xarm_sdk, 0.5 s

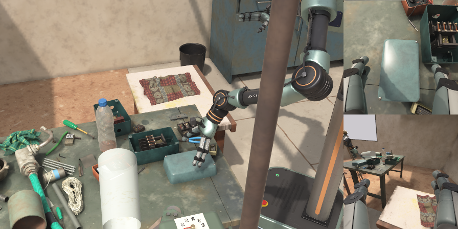R 481 -348 994, 50 87 -7, 87 -48 13, 126, tips 0 -75 146, 12 74 147, -12 74 147. L 351 568 858, 37 38 -85, 72 -69 0, 126, tips 0 75 145, 12 -74 147, -12 -74 147. Camera -163 1614 1842, 41 -71 -58, -87 -49 0
right.set_servo_cartesian([481.3, -348.4, 994.5, 118.6, -81.5, 121.9])
right.set_gripper_position(850)
right.move_thumb(0.0, -74.9, 145.6)
right.move_index(11.5, 73.6, 146.7)
right.move_middle(-11.5, 73.6, 146.7)
left.set_servo_cartesian([351.5, 568.1, 857.6, 179.7, -31.9, 46.2])
left.set_gripper_position(850)
left.move_thumb(0.0, 75.3, 145.1)
left.move_index(11.5, -73.9, 146.5)
left.move_middle(-11.5, -73.8, 146.7)

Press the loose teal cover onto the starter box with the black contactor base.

right.set_servo_cartesian([481.7, -348.1, 994.5, 118.2, -81.5, 122.2])
left.set_servo_cartesian([351.7, 568.7, 836.9, 180.0, -32.1, 46.2])
left.move_thumb(0.0, 75.8, 144.9)
left.move_index(11.5, -74.0, 146.4)
left.move_middle(-11.5, -73.4, 146.5)
